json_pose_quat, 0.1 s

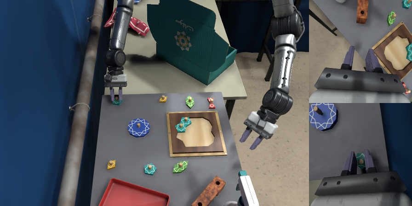R 170 -292 35, 63 0 -78, 0 -100 0, 22. L 484 201 123, 42 -48 -77, -75 -66 0, 32. Base. Camera 1063 -152 997, -66 2 -75, 3 100 0
{"right": {"position": [0.170, -0.292, 0.035], "rotation": [0.001, -0.943, 0.001, -0.331], "gripper": 0.022}, "left": {"position": [0.484, 0.201, 0.123], "rotation": [0.141, 0.857, -0.386, 0.311], "gripper": 0.032}, "base": [0.000, 0.000, 0.000]}

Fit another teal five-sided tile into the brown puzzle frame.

{"right": {"position": [0.170, -0.291, 0.034], "rotation": [-0.001, -0.944, 0.001, -0.330], "gripper": 0.000}}
